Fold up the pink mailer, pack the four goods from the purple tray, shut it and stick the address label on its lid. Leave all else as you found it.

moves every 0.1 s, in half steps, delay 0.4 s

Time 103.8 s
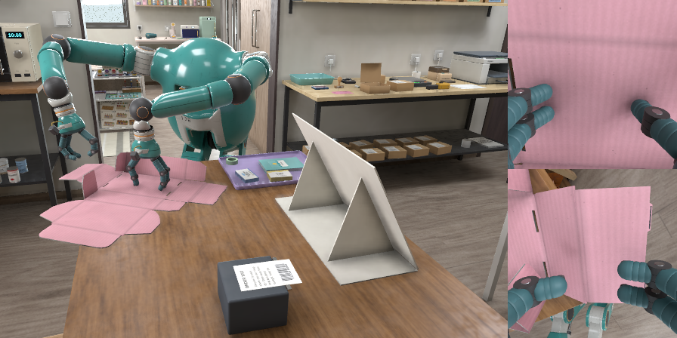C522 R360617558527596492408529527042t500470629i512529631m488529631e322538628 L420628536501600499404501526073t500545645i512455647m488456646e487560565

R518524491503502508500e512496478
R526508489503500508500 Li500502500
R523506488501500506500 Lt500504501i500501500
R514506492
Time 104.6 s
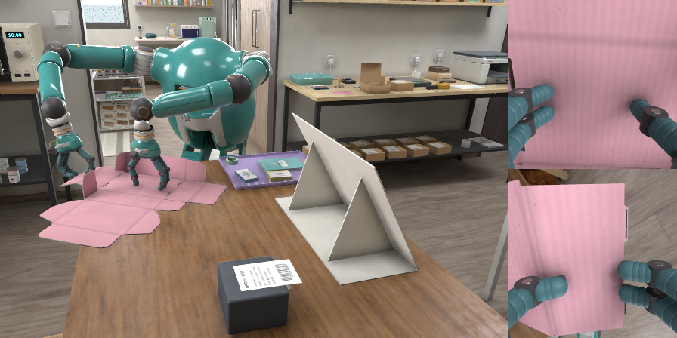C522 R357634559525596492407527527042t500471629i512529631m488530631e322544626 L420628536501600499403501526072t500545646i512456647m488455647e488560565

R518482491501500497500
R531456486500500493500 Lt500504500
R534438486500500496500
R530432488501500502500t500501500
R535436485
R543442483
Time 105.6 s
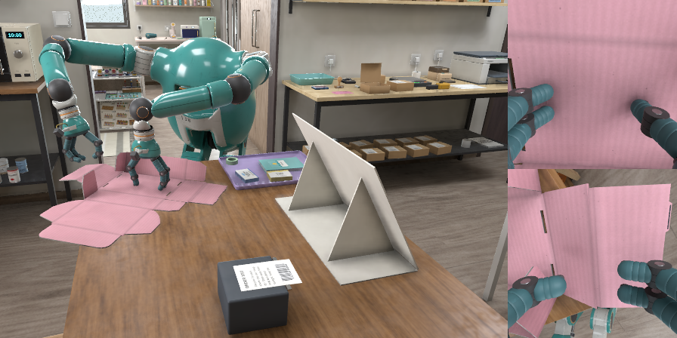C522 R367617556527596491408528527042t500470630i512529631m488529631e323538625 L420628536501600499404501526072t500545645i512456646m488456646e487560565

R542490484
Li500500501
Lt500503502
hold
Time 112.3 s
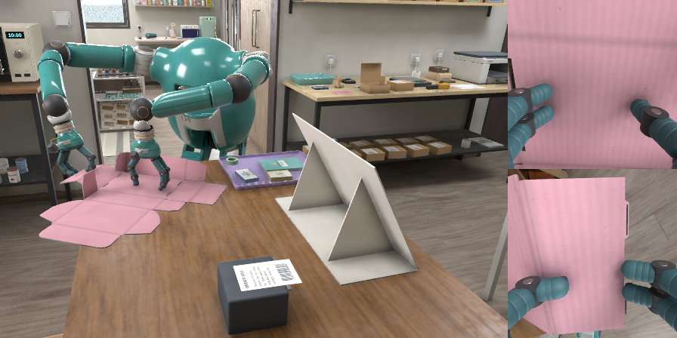C522 R357632560525597492407526527043t500472628i512531631m488533632e321543627 L420628536501600499403501526073t500545645i512455647m488455647e488560565

R490512499i500501500m500499499
Rt500501499m500503501
Rt500502499m500504502 Li500501500
hold
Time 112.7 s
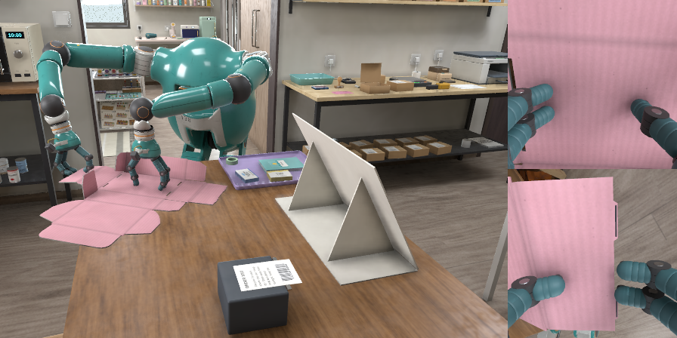C522 R355633560524597492407526527042t500468630i512528630m488526629e321543628 L420628536501600499403501526073t500545645i512455646m488456646e488560565

Lt500503501
R499504494501500497500
R493506493496500482500 L501540502
R488510491491500463500 L501538502m500505501
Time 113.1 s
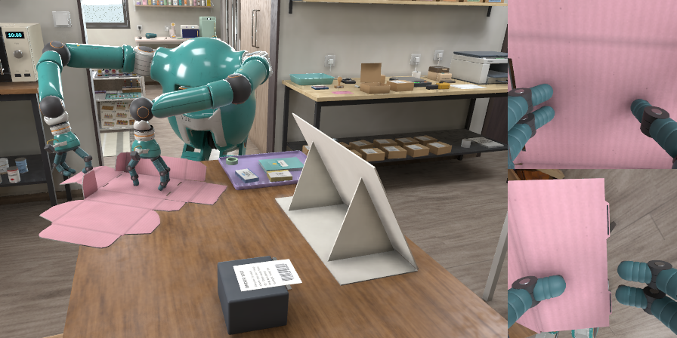C522 R353634561524597493407525527042t500469630i512529630m488528630e320544628 L420628536501600499403501526073t500545645i512455646m488456646e488560565

R484510489487500456500 L501536502
R485510488486500455500
R485510488486500455500
R486510490487500456500
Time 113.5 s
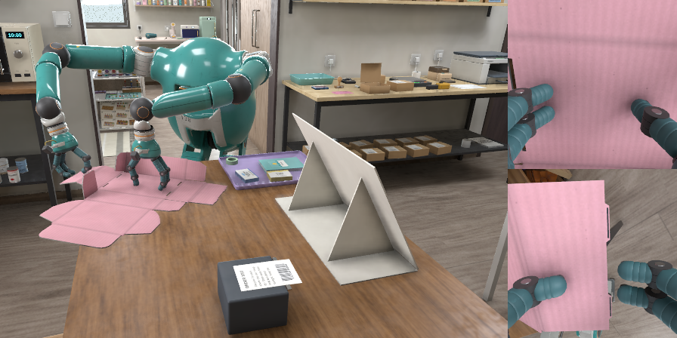C522 R353634560532594491410534527042t500470630i512529630m488529630e320545629 L420628536501600499403501526073t500546645i512456646m488456646e488560565

R495510489489500460500 Lt500502501
R509508485489500467500e506542491
R524506485493500481500 Li500501501
R532504487500500496500
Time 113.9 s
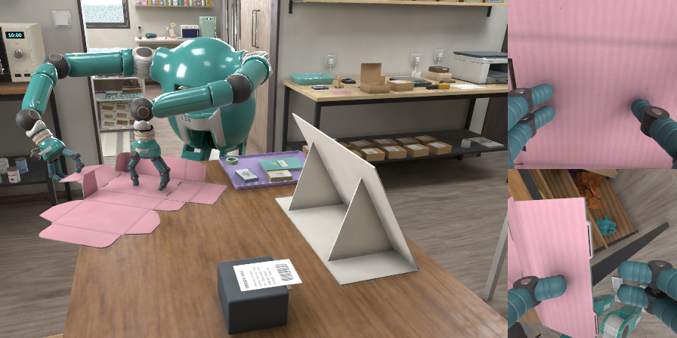C522 R351635559559579483424561522042t500470630i512529630m488529630e316555634 L420628536501600499403501526073t500546646i512456646m488456646e488560565

R529502489505500516500 Lm500504502
R521502492511500533500
R513500494515500543500 Li500501500m500504501
R507500496514500545500
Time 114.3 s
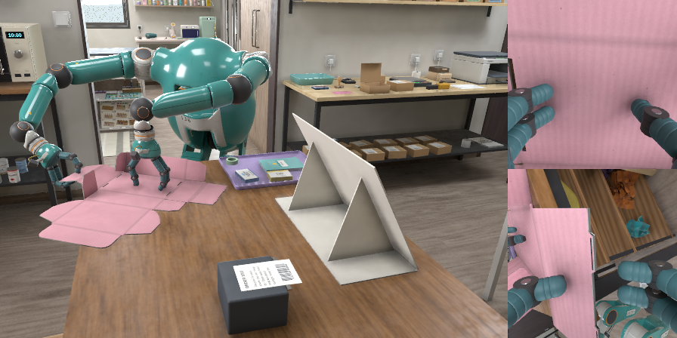C522 R353636556575562478440579517042t500470630i512529630m488529630e317564634 L420628536501600499403501526072t500546646i512456646m488456646e488560565

R504500495514500545500t500500499
R505500497514500545500
R505500497514500545500e530452458
R505500497514500545500t500499501i500500501 Lm500503501
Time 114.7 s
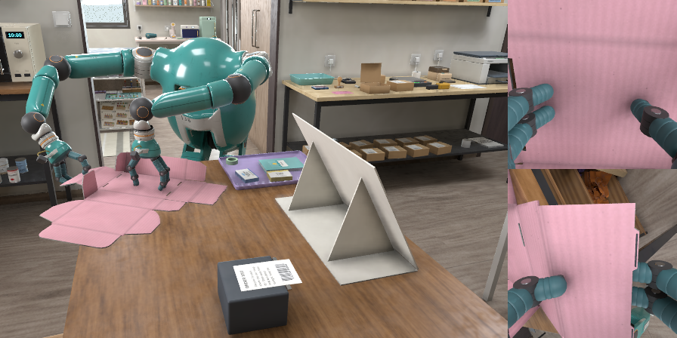C522 R358636555558580483423560522042t500470630i512529630m488529630e318556631 L420628536501600499403501526072t500545646i512456647m488456647e488560565

R505498497514500545500
R505498497515500547500t500498502 Lt500502500
R505498497517500546500i500499500
R505496497517500546500t500498502e562474441
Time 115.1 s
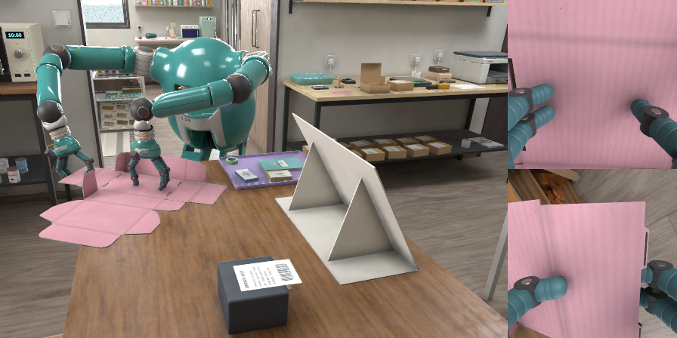C522 R358635555528596492408529527042t500471628i512529630m488529631e323546624 L420628536501600499403501526072t500545646i512456647m488456647e488560565

R507492496515500547500
R511490495515500547500t500499502
R515490493515500547500i500499499
R516490492515500543500 Lt500501501
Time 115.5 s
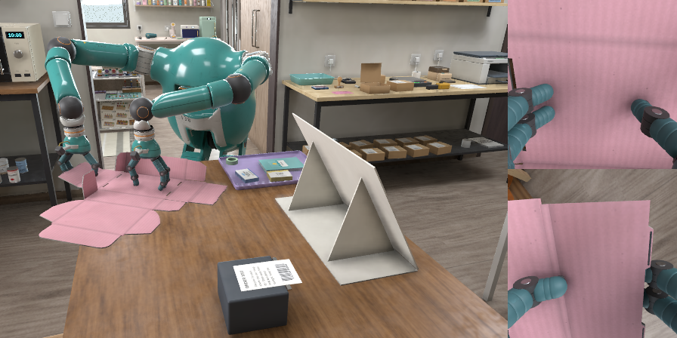C522 R358633555495600501404495528043t500470629i512530631m488529631e332539614 L420628536501600499403501526072t500546645i512456647m488456647e488560565

R513496494510500527500 Lm500502501
hold
Rt500497501
hold
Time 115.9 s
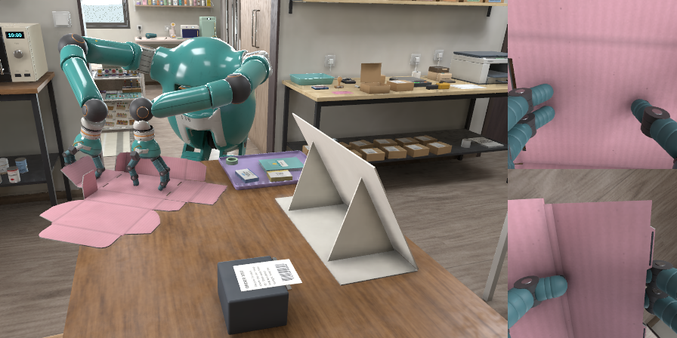C522 R360629554462592511412460526042t500471630i512529631m488529631e348535602 L420628536501600499403501526072t500546645i512456647m488456647e487560565

R502504499502500499500t500496501 Li500501500
R504494500497500483500t500496500
R509480499491500463500
R512472497489500455500m500499500e436480549 L501536502
R516466495488500454500t500501500e442482550
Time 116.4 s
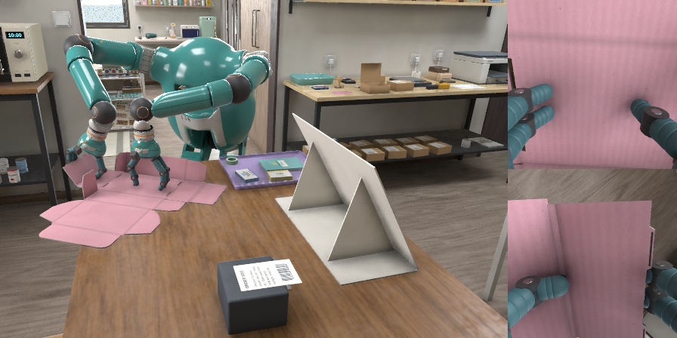C522 R361628554455588512415453525041t500471630i512529631m488530631e354535598 L420628536501600499403501526072t500545645i512455647m488456646e488560565

R522458494489500455500
R527450490487500456500t500502499 Lt500502501
R534454491490500461500
R539456490492500468500
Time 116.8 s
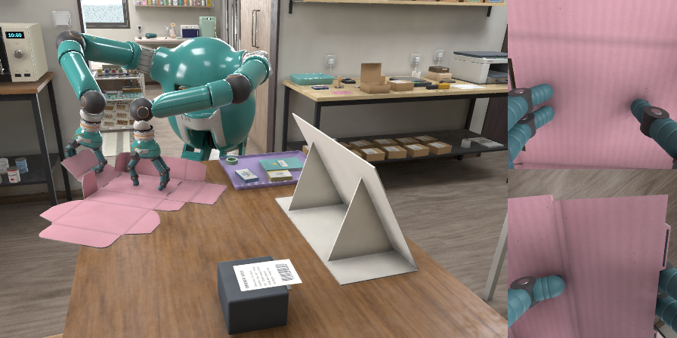C522 R363624554475597507407474527045t500468630i512529630m488530631e344532605 L420628536501600499403501526072t500545645i512455646m488455646e488560565

R545462489492500472500
R549468488494500475500
R554476488497500483500
R554482488498500489500 Li500502500
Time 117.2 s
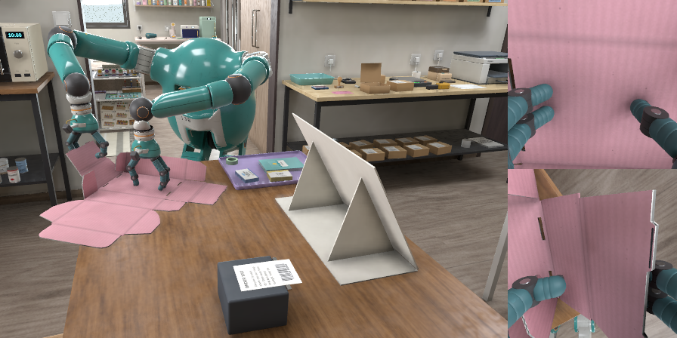C522 R369615553504600498404504528043t500469630i512529630m488529631e333530615 L420628536501600499403501526072t500545645i512455646m488455646e488560565

R534492491499500494500
hold
Lt500503501
Rm500500499
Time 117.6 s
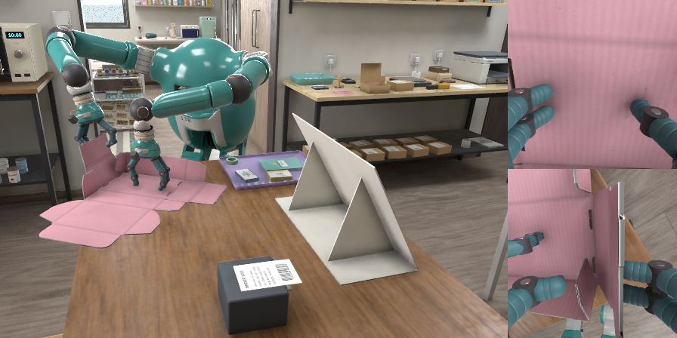C522 R381606551524597493407525527043t500470629i512529630m488529631e332530617 L420628536501600499403501526072t500545645i512455646m488455646e488560565

R493502497t500497501i500504502m500504501
R468498506501500502500t500493507i500513513m500515513e489492516 Li500501501
R440494513502500503500t500487515i500512516m500515517e478490530
R431486517504500507500t500488515i500510514
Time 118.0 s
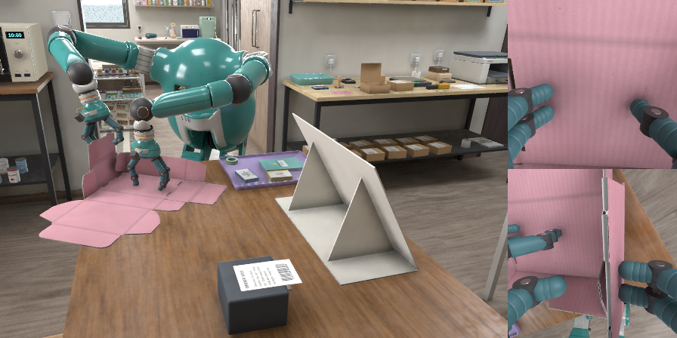C522 R386605550526596492408528527043t500470629i512529630m488529631e333529616 L420628536501600499403501526072t500545645i512456646m488455646e488560565

R439480512506500513500t500492509i500507508m500503505 L501532502
R491478489508500524500i500503503m500499501 L503504501m500503501
R544482465510500531500i500500499 L503472501501498497500t500503501
R575496451509500530500i500497498 L508444505498490501500m500501500
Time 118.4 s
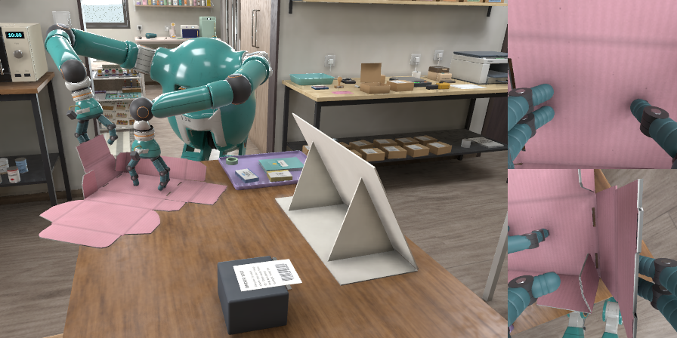C522 R379604552525596492407526527062t500463636i512541641m488542642e330528620 L420628536501600499403501526072t500545646i512456647m488456646e488560565

R577508453507500526500 L515430512496478505500t500499499i500499499m500498499
R546512472m500498499 L522446520497468507500t500498499
R514506489500500504500 L527464521495460508500
Rm500499500 L528474523496454509500
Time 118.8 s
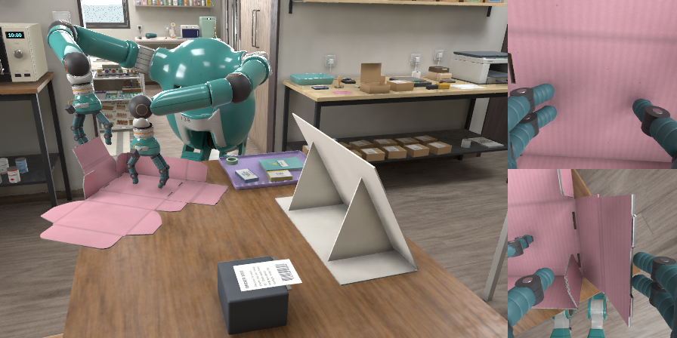C522 R378599549507600498404507528074t500455646i512546648m488546647e335525616 L420624536502600499403502525073t500548646i512457647m488458647e488559565

L529476524496454509500
L532478525496454509500
L528480523496458509500
L516488514499472506500
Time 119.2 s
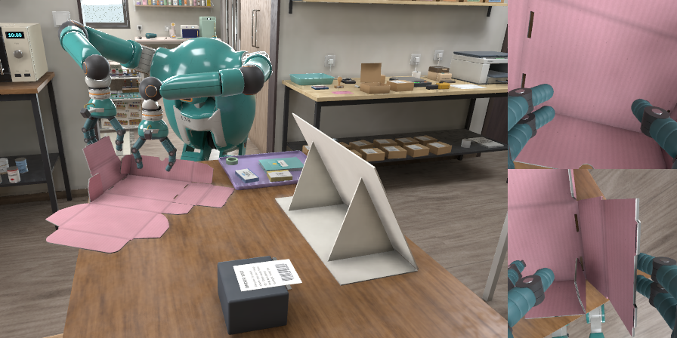C522 R386601544498600501404498528073t500455645i512544647m488544646e349524605 L426614540497600495400497499073t500546645i512456646m488456647e498552563

L505496504
R500502500
hold
L500502500
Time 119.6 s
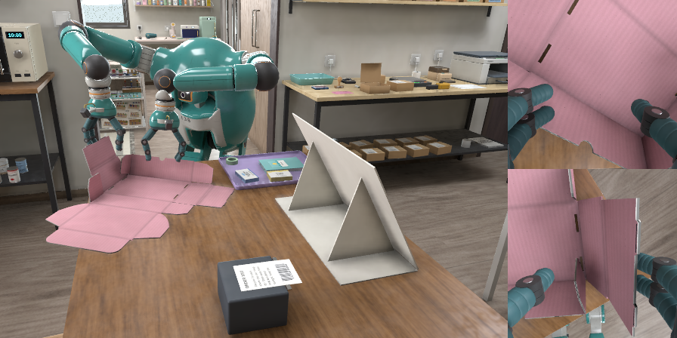C522 R386601544498600500404498528073t500455645i512544647m488545647e348524605 L432609545492599490406489468073t500546645i512456646m488456646e509549563

hold
R501500502
R502498503 L500504500
R502498503
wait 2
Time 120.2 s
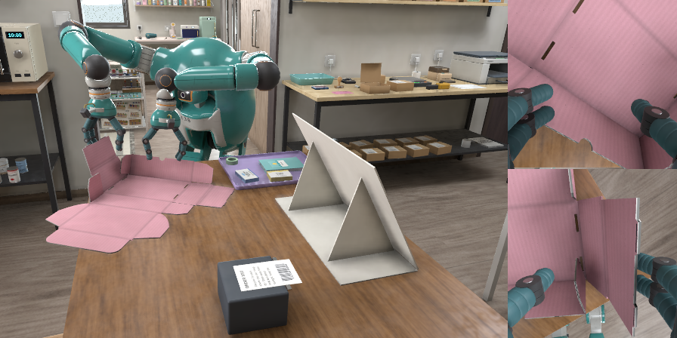C522 R386601544498600500404498528073t500455645i512544647m488545647e348524605 L432608545492599490407489466073t500546645i512456646m488456646e510548563

R529530487m500499500e527510479 L520500509496478505500t500496496i500505494m500504494
R559558473500498500500e552526458 L538502516495456510500t500491491i500513484m500512484
R573570469 L548504520494446513500t500488486m500512485
R568568470m500498500 L545502519495446510500t500489488i500509490m500509490
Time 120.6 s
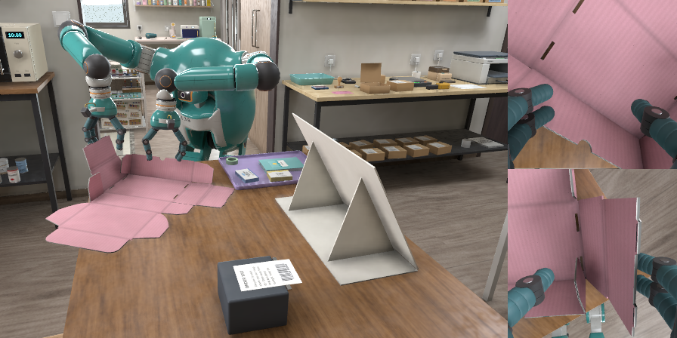C522 R386600544498600500404498528073t500455645i512544647m488545647e348524605 L432609545492599490407489466073t500546645i512456646m488456646e510549563

R559570473 L542502519495448510500t500490496i500501502m500501502
R548572479 L545504519495446510500t500505504i500501499m500501499e547496511
R530568488 L546504521495446510500t500505501i500501499m500501499e542494511
R509560495m500499500 L546504521495448510500t500502496e541496512
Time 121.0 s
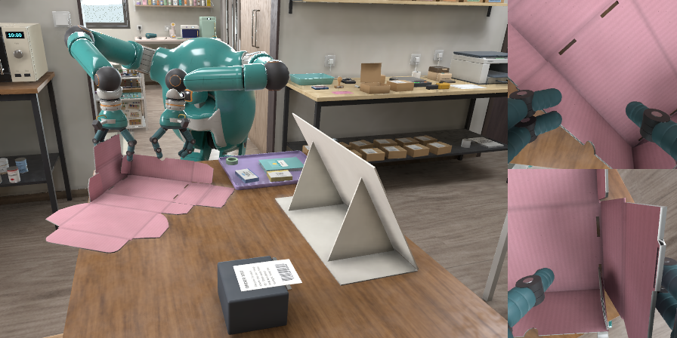C522 R396610540498600501404498527073t500455645i512545647m488545647e357529598 L438609547490598484420482443053t500537638i512468634m488467634e519548564

R497554499m500501500 L555514532496454509500t500496495m500501499
R499558503 L566528542498464508500t500493497i500505498m500506498
R502556503504496495500i500498500 L569542547500480504500t500488497i500510496m500511496
Ri500497500 L564552547t500499499i500501500m500501500
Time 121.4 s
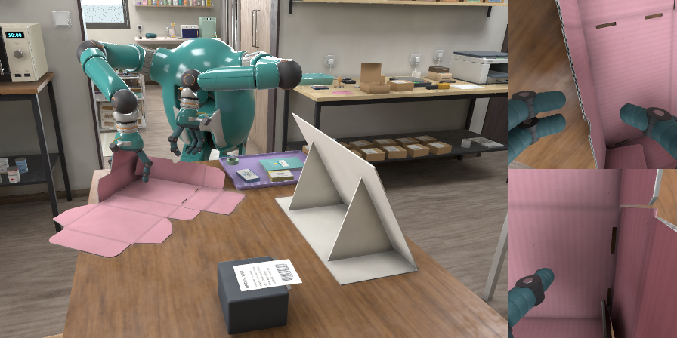C522 R406623536498600501404498527072t500455645i512545647m488544647e367539592 L447610551490597476446475420046t500533635i512470633m488469633e529548566

R499504494500500500500t500499500i500496500 L479490478502504499500i500496501m500496501
Li500494502
R500508496i500496500m500498500
hold
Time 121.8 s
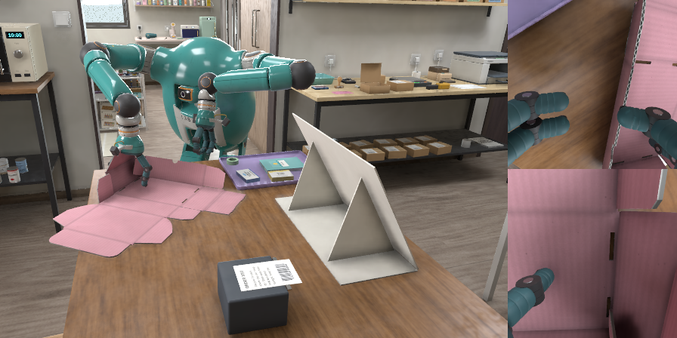C522 R405626535494600499404495529074t500455645i512546646m488545647e369540591 L460613560491595470474469409040t500530630i512473630m488473630e540550571

Ri500499500 L501496502498500501500
Ri500501500m500501500
Ri500502500
hold
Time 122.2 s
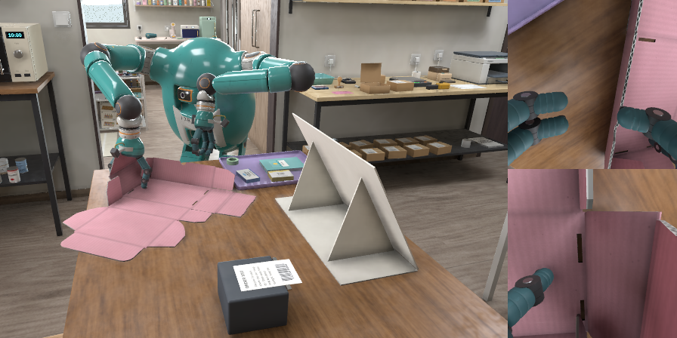C522 R405627534492600500405493529073t500454645i512544646m488545647e370540591 L459614558491595471473470408041t500530629i512472630m488472630e538550570

hold
R490482504 L499496475500506500500
R481462507 L497492450500512500500e502490503
R478448506 L496498444499512498500e503492501
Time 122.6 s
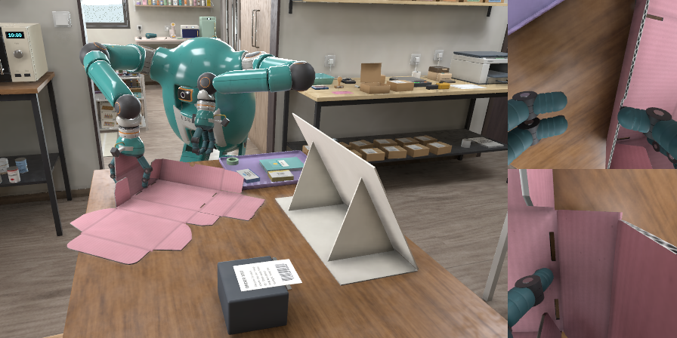C522 R406627534494600499404494529073t500454645i512543646m488545647e369540591 L459613558491595470474469409041t500530629i512471630m488472630e539550570

R477442509 L496510448497512499500
R479434511 L497526462
R481424507 L499538475
R489424505 L498546485
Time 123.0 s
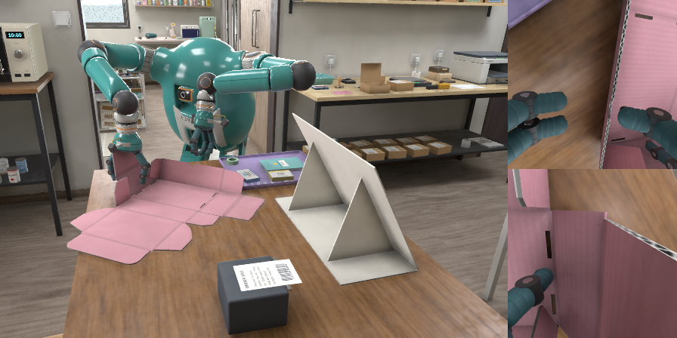C522 R403623535494600499404494529074t500454645i512544646m488545647e367537592 L459612553490595471470469410041t500530629i512471630m488471630e539549571

R494422501 L499542487500500500500
R496420500 L499526491
R498426501e506462513 L501510497
R500456500
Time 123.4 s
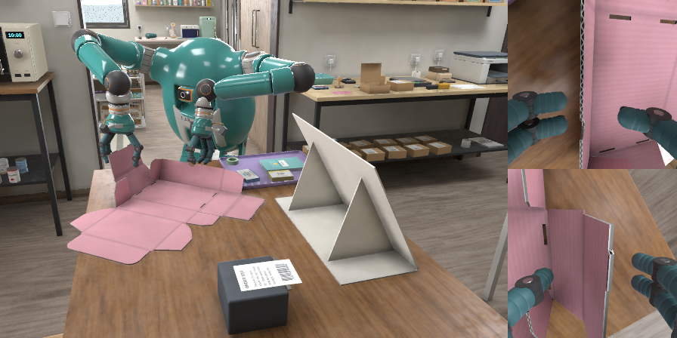C522 R399608537494600499404494529074t500454645i512544646m488545647e362529596 L458617544488595471465468412041t500530629i512471630m488471630e538551570

hold
R500502500
hold
hold
